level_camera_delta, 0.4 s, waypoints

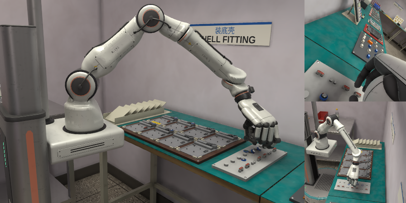R 429 415 1005, -1 100 1, 61 1 -80, 10, tips 25 44 154, 25 89 156, 9 62 106, -14 57 94, -30 55 84. Base. Camera 456, 0 23 97, 100 -2 0

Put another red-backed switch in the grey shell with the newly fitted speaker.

R516520488499501498501t500500500i500499500m500500500r500500500l500500500 B500500500
